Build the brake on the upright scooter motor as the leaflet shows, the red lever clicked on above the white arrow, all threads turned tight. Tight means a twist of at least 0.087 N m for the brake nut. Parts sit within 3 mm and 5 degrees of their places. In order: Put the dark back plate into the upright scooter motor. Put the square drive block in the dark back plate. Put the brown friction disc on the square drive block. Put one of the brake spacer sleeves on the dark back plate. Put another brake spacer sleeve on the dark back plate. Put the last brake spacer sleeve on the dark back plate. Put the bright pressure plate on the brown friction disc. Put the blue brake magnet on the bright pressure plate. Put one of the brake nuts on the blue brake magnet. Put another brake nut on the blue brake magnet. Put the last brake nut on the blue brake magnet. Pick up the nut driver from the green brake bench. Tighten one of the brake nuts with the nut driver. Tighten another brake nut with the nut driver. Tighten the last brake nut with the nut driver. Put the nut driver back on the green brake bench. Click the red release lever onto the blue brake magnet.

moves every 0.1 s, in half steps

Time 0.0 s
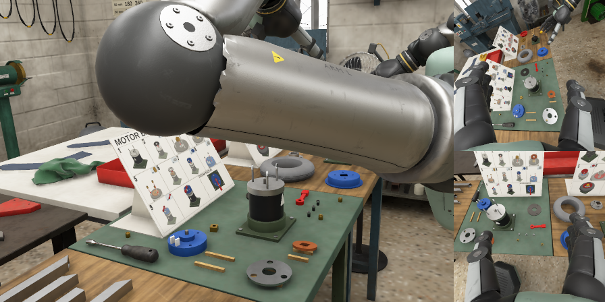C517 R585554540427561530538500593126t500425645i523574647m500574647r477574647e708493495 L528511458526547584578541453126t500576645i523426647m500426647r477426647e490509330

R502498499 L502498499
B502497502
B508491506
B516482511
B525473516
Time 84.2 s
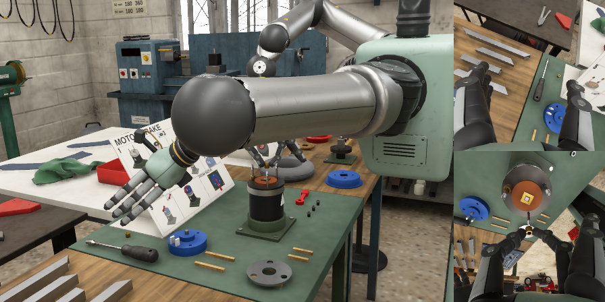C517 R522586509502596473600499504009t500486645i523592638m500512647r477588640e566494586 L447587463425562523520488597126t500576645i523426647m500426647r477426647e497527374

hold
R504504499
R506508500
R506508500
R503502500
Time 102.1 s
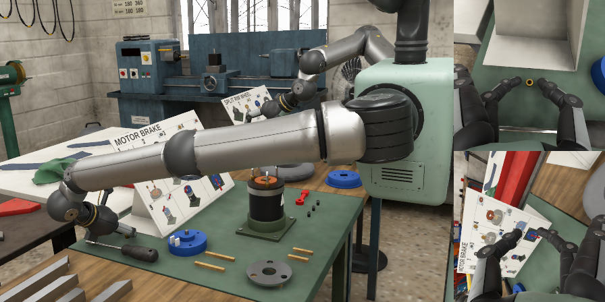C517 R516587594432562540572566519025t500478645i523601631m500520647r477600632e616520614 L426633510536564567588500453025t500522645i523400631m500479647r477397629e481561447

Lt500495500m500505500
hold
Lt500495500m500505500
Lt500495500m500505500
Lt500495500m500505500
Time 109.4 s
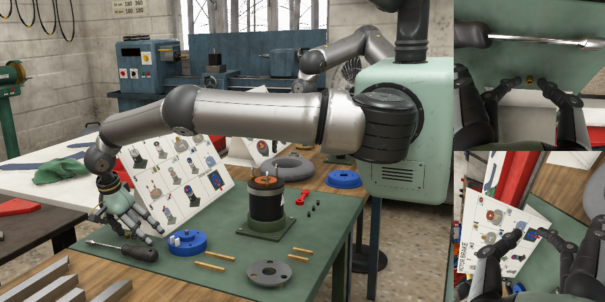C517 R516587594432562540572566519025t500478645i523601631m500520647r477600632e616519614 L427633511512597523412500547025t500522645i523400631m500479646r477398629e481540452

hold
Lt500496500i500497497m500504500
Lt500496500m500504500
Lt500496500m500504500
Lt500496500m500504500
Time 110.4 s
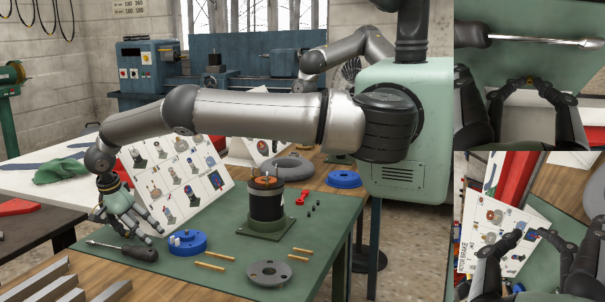C517 R517587594432562540572566519025t500478645i523601631m500520647r477600632e616519614 L427633511512597523412500547009t500515645i523401632m500488647r477398629e481540452

L503500497t500495497i500503502m500509495r500506505
L503482497t500493497i500505504m500510496r500506505
L506462492t500494498i500505504m500507498r500506505
L519448476500502500500t500496499i500501501m500504499r500506505
L536446456500506500500t500497500i500498498r500507505
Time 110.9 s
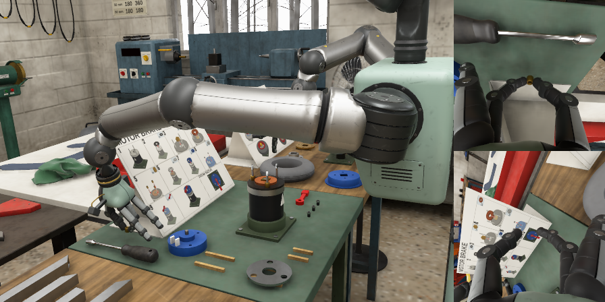C517 R516587594432562539572566519025t500478645i523601631m500520647r477600632e616519614 L429627509512597522412500548008t500514644i523408638m500489646r477405635e481535447

L548438449500510500500i500497498r500505503
L558432451499512498500t500497499i500497497r500502501
L568428466499514498500
L574428479499514498500t500496498m500506498r500501500
L579430494499514498500i500497498m500507497r500502501
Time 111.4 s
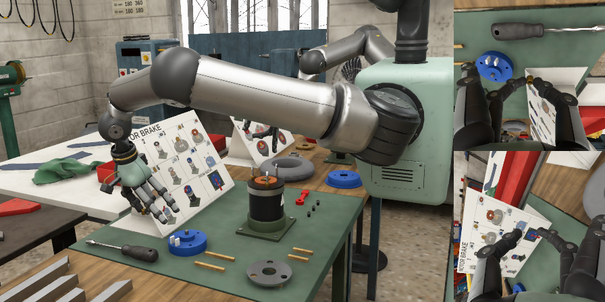C517 R516587594432562540572566519025t500478645i523601631m500520647r477600632e616519614 L445609499514597521418500558008t500515645i523409639m500489647r477410638e482520426

L582434507499512498500t500495498i500497498m500508497r500504502
L585436520499512498500i500498499m500509496r500504503
L586440527499514498500t500494498i500501501m500510496r500505503e515462503
L585448532499514498500i500503502r500506503e515466511
L589452537500514497500t500495498m500508497r500506503e513470518
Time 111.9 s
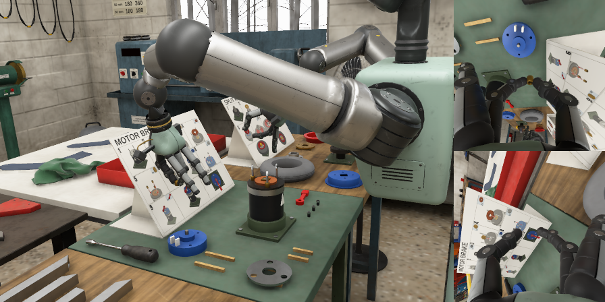C517 R516587594432562540572566519025t500478645i523601631m500520647r477600632e616519614 L467592504516597518426500567008t500514645i523409638m500489646r477416642e486510422

L588458538500512497500i500501500m500507498r500502501
L589462543500512500500t500496499i500497498m500506498r500498499
L592468543500514500500t500497499i500494496m500505498r500495497
L592472543502514499500i500493495r500494497
L596478542500512497500i500495496r500494497
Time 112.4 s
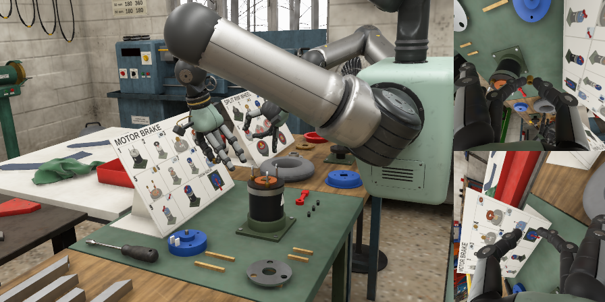C517 R516587594432562540572566519025t500478645i523601631m500520647r477600632e616519614 L489584515518597516434500575008t500515645i523409639m500489647r477416642e489504429

L596486536500512497500
L598494529502512499500
L602500524502514499500i500496497r500499499e510492536
L600508512502514499500r500499499
L591516499502512499500
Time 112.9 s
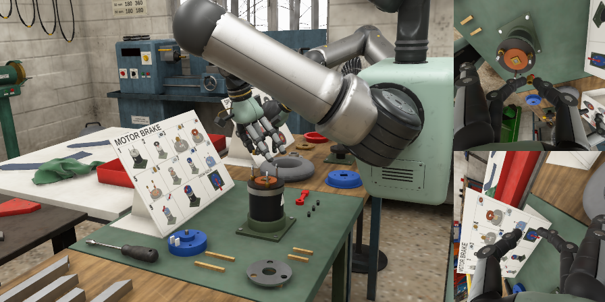C517 R517587594432562540572566519025t500478645i523601631m500520647r477600632e616519614 L518582524521597514444501583008t500515645i523408638m500489647r477411639e491502439

L572518492502508499500
L548514488500504497500
L523508491
L507502496500502500500
hold
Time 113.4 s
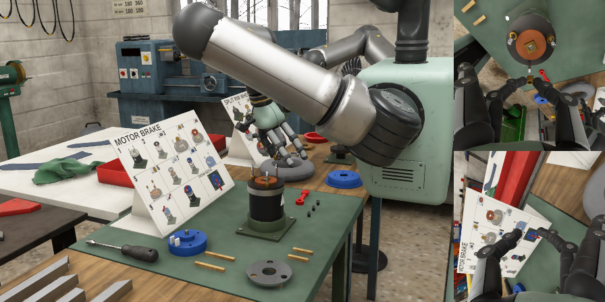C517 R516587594432562540572566519025t500478645i523601631m500520647r477600632e616519614 L529586523522597513448501585008t500515645i523407637m500489647r477410638e490504442

L500498497
hold
hold
L499498496
hold
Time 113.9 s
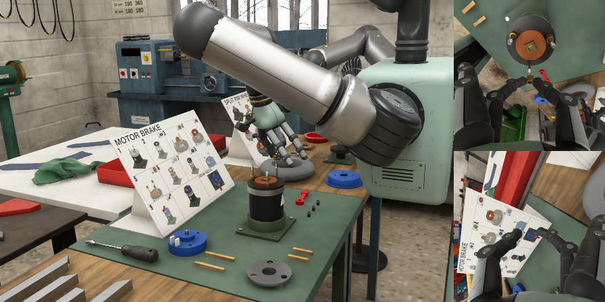C517 R516587594432562540572566519025t500478645i523601631m500520647r477600632e616519614 L529586522522597513448501585008t500515645i523407637m500489647r477410638e490504442

hold
hold
L503508495
L506516495
L505512496
hold
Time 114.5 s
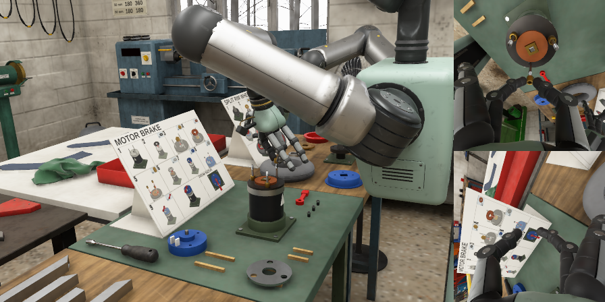C517 R516587594432562540572566519025t500478645i523601631m500520647r477600632e616519614 L530588522522597513448501585008t500515645i523407637m500489647r477410638e490505442

hold
L502504496
L500510497
L502516499
L502520499
L502528496
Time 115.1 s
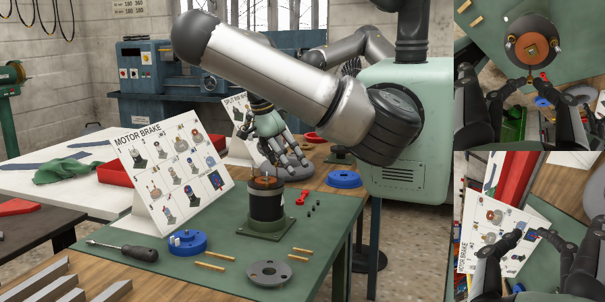C517 R516587594432562540572566519025t500478645i523601631m500520647r477600632e616519614 L530591522522597513448501585008t500515645i523407637m500489647r477410638e489507443

L502532496
L502534496
L500528497
L500516497
hold
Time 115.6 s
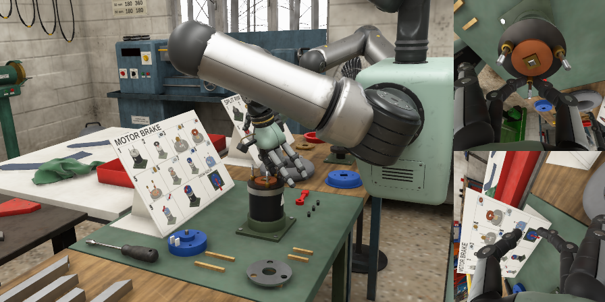C517 R516587594432562540572566519025t500478645i523601631m500520647r477600632e616519614 L530599522522597513448501585008t500515645i523407637m500489646r477410638e487511445

hold
hold
Lt500499499i500499499m500502499
Lt500499500i500499500m500501500
Lt500501500m500499500
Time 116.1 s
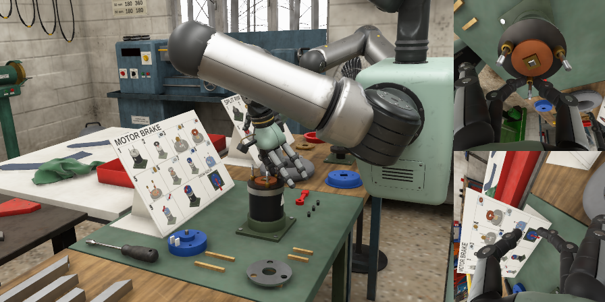C517 R516587594432562540572566519025t500478645i523601631m500520647r477600632e616519614 L530599522522597513448501585009t500515645i523407637m500488647r477410638e487511445

Li500499499
Lt500501500i500500501m500499500
Lt500502500i500499500m500499500
Lt500505500m500495500r500499500
Lt500506500i500496496m500493500r500494496
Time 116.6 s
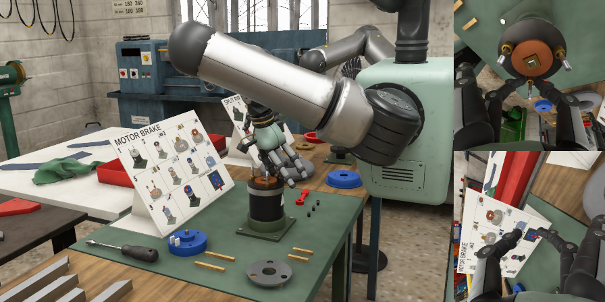C517 R516587594432562540572566519025t500478645i523601631m500520647r477600632e616519614 L530599522522597513448501585014t500518645i523406637m500486647r477410638e487511445

Lt500504500i500493495r500491494
Li500493494r500491493
Li500495496r500494495
Li500497497r500497497
L502486499i500498498r500497498
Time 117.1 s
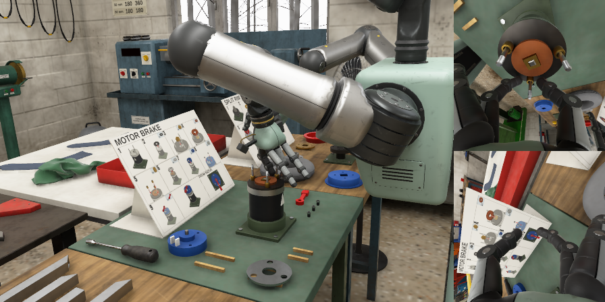C517 R516587594432562540572566519025t500478645i523601631m500520647r477600632e616519614 L530599522522597513448501585024t500522645i523399630m500480647r477401633e487511445

L502464499e509476492
L502448496r500497497
L502446496
L500462497
L500482497
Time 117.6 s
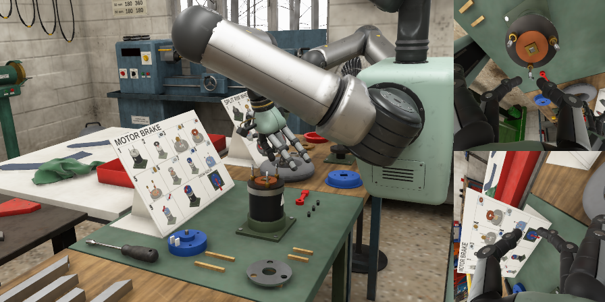C517 R517587594432562540572566519025t500478645i523601631m500520647r477600632e616519614 L530588522522597513448501585024t500522645i523398629m500480647r477398630e490505442

hold
hold
hold
R502496496 L502496499
R500488497e497492500 L502490499e500492500
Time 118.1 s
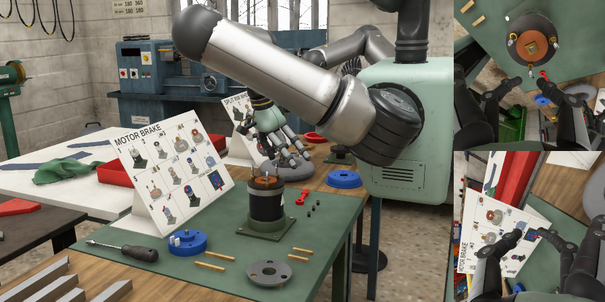C517 R517586594432562540572566519025t500478645i523601631m500520647r477600632e616519614 L530587522522597513448501585024t500522645i523398629m500480647r477398629e490505442

R500478497e497482500 L500480497e500482500
R500470497e498472501 L502472496e499472498
R502462496e498466501 L502464496e500466500
R502454496e500460500 L500454497e500460500
R502450496e500458500 L500448497e502458499
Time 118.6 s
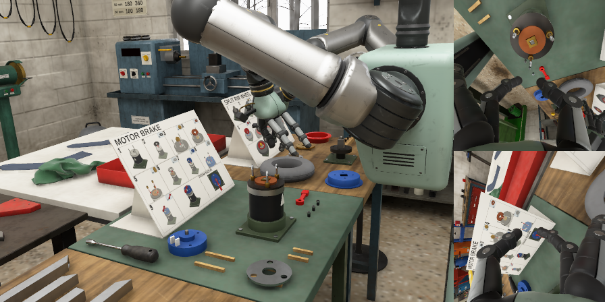C517 R516577594432562539572566519025t500478645i523601631m500520647r477600632e616511614 L530578522522597513448501585024t500522645i523398629m500480647r477398629e490497442

R500452497e500458500 L500452497e500458500
R500456497e497460500 L500456497e500460500
R500460497e497462500 L500462497e498464501
R500460497e498462501 L500460497e498462501
R500458497e498460501 L503458497e498460501
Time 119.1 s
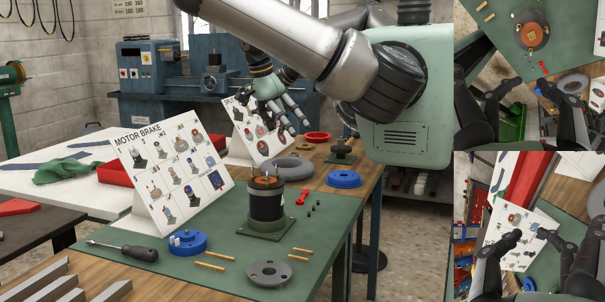C517 R516565594432562539572566519025t500478645i523601631m500520647r477600632e616500614 L530566522522597513448501585024t500522645i523398629m500480647r477398629e490485442

R503458497e498460501 L503460497e498460501
R502456496e497460500 L502458496e500460500
R502458496e497462500 L502458496e500462500
R500460497e497462500 L500460497e500462500
R500462497e498462501 L500462497e498464501
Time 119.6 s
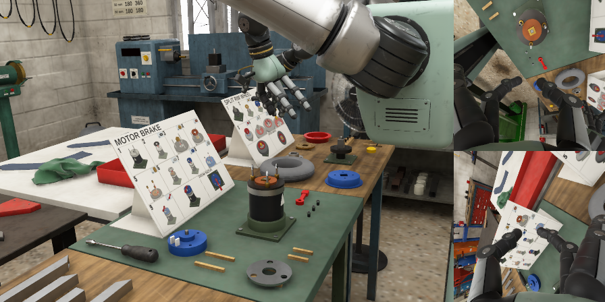C517 R516554594432562540572566519025t500478645i523601631m500520647r477600632e617489614 L530555522522597513448501585024t500522645i523398629m500480647r477398629e490474442

R500458497e497462500 L500460497e498462501
R502458496e497462500 L502460496e498462501
R502458496e497462500 L502460496e500462500
R502460496e497462500 L500460497e500462500
R502460496e497462500 L500460497e498462501
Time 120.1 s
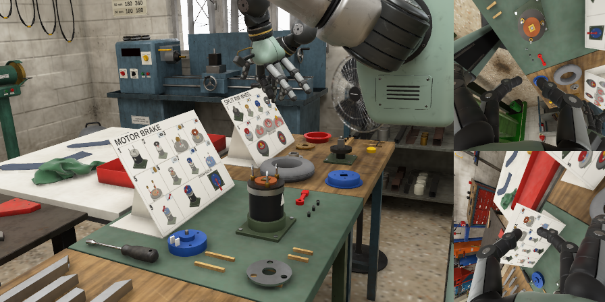C517 R516544594432562540572566519025t500478645i523601631m500520647r477600632e616478614 L530546522522597513448501585024t500522645i523398629m500480647r477398629e490463441

R502458496e498462501 L502460496e498462501
R500456497e498460501 L502458496e498460501
R500456497e497458500 L500456497e498458501
R502456496e497458500 L500456497e498458501
R502458496e497460500 L502460496e498460501
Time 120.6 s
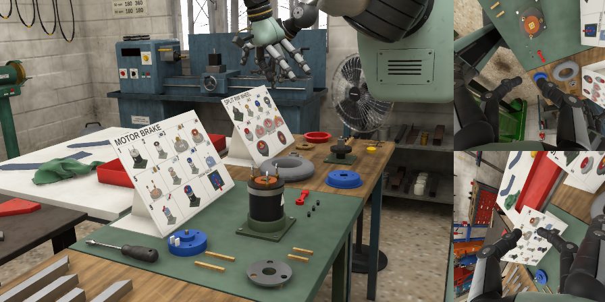C517 R516532594432562539572566519025t500478645i523601631m500520647r477600632e616467614 L530533522522597513448501585024t500522645i523398629m500480647r477398629e490452442

R500462497e496462501 L503464497e498462501
R500472497e496468501 L502472496e497468503
R502482496e496480501 L500482497e497482503
Le498494501
hold
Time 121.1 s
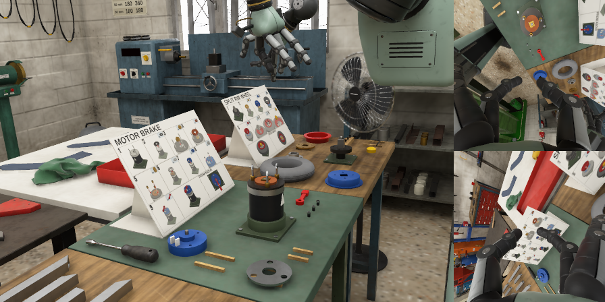C517 R516527594432562540572566519025t500478645i523601631m500520647r477600632e616460614 L530529522522597513448501585024t500522645i523398629m500480647r477398629e490445442

hold
hold
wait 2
L502498496t500508503i500503503m500492502r500504503
Lt500525505i500512509m500475504r500512509
Lt500539503i500522514m500463502r500521514
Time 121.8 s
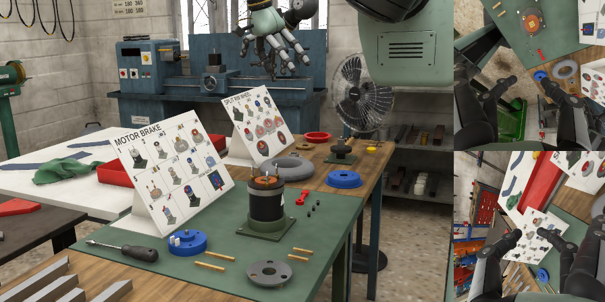C517 R516527594432562540572566519025t500478645i523601631m500520647r477600632e616460614 L530528522522597513448501585041t500529648i523402633m500471649r477402633e490445442

Lt500544498i500524514m500456498r500523514
Li500517509m500469496r500517509
Lm500482496
Lt500512497
Lt500507498
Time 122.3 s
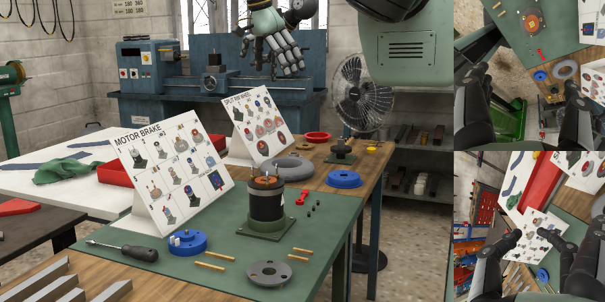C517 R516527594432562540572566519025t500478645i523601631m500520647r477600632e616460614 L530528522522597513448501585126t500573646i523425646m500427647r477425646e490445442

L500502494t500501498i500502500m500501499r500503500
L499516483t500495499i500505500m500505500r500506500
L497536469500502503500i500505500
L493556451498504504500t500496500i500504500m500504500r500504500
L491572440498504507500t500495502i500503501m500503501r500503501
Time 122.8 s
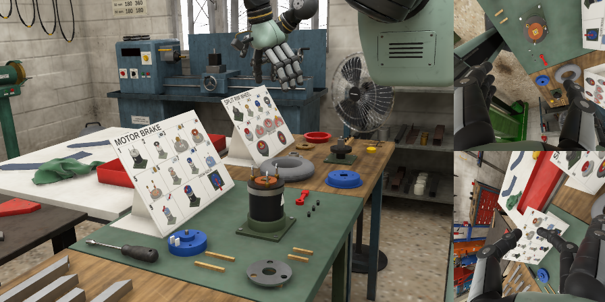C517 R516527594432562539572566519025t500478645i523601631m500520647r477600632e616460614 L529538515520597511449500586120t500570645i523432647m500432647r477432647e488449439

L490578435498504507500t500501500i500501500m500500499r500501500
L490580435498504507500t500499500i500501500m500501500r500501500e483534477
L491582434497504505500t500492502i500504501m500504501r500505501
L491580434496504508500t500500499i500499500m500501500r500499500
L491582434496504508500i500499500m500499500
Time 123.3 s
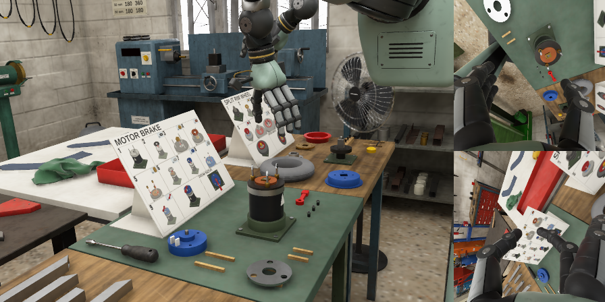C517 R516527594432562540572566519025t500478645i523601631m500520647r477600632e616460614 L526560498514599508453499588114t500566646i523434647m500435647r477434647e483459432

L490580435498504507500i500498499m500498499
L490582435497504505500e486546478
L490580435495504507500
L490582435496504508500
L491582437498506507500
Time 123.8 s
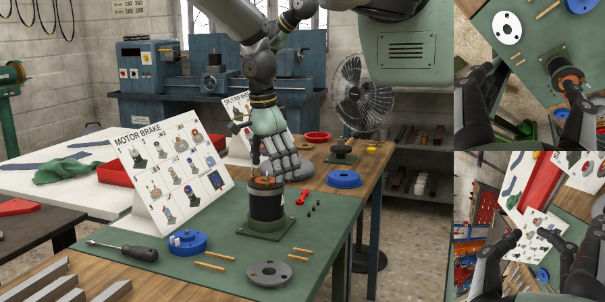C517 R516527594432562540572566519025t500478645i523601631m500520647r477600632e616460614 L522583481509599505456500590119t500569645i523432647m500433647r477433647e479473426

L491580437498504507500e494572465
L490582435496504508500e497584453
L489580438496504508500e502590441
L491584437495504507500e510586441
L492580441497504505500e519576442
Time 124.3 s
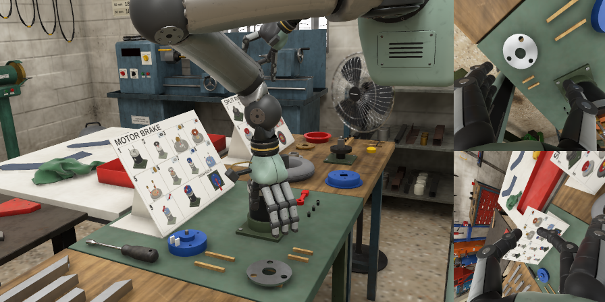C517 R516527594432562540572566519025t500478645i523601631m500520647r477600632e616460614 L520604466504600502460500592119t500569645i523432647m500433646r477433647e479495413

L493576446498504507500e520562446
L493560458498504507500e516544463
L496544474e512532474
L500522487e508518485
Le503506495
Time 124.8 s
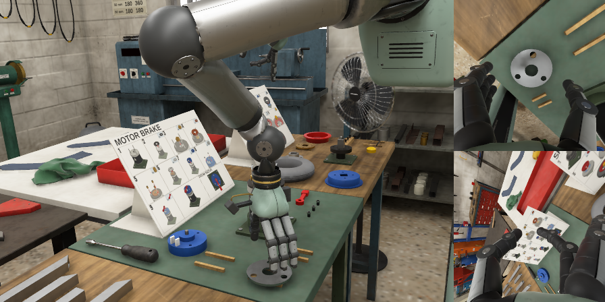C517 R516527594432562540572566519025t500478645i523601631m500520647r477600632e616460614 L518619456500600500462500593119t500569645i523432647m500433646r477433647e483507403

hold
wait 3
L501498502
L503500503
hold
hold
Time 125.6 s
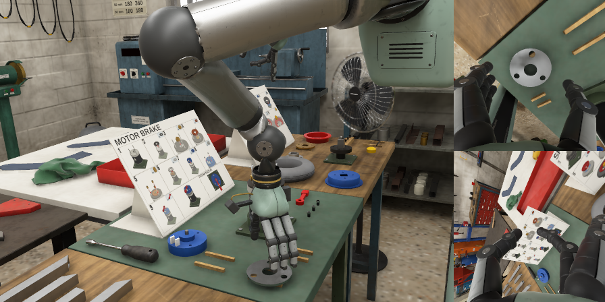C517 R516527594432562540572566519025t500478645i523601631m500520647r477600632e616460614 L518618457500600500462500593119t500569645i523432647m500433646r477433647e483507404

L502498499
hold
L502510499
L503530500
L504546502
L504552502
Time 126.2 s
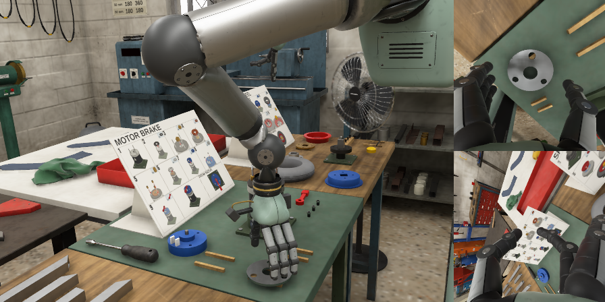C517 R516527594432562540572566519025t500478645i523601631m500520647r477600632e616460614 L518624457500600500462500593119t500569645i523432647m500433646r477433647e484511405

L504548502
L503536500
L502524499
hold
hold
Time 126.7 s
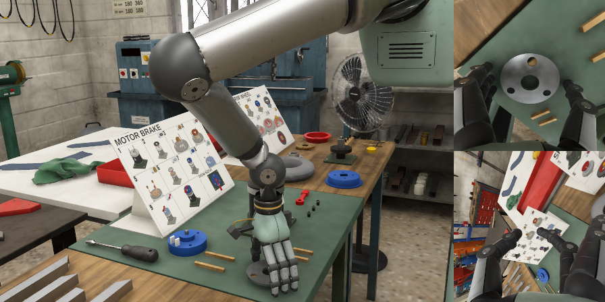C517 R516527594432562540572566519025t500478645i523601631m500520647r477600632e616460614 L519633458500600500462500593119t500569645i523432647m500433646r477433647e485516407

hold
Lt500495500i500504500m500504500r500502500
Lt500493500i500505500m500505500r500504500
Li500505500m500505500
Li500505500m500505500r500504500
Li500505500m500505500r500504500
Lt500499500i500505500m500505500
Lt500498500i500505500m500505500r500504499
Lt500497500i500505500m500505500
Lt500496500i500505500m500505500r500504500
Lt500496500i500505500m500501500r500505500
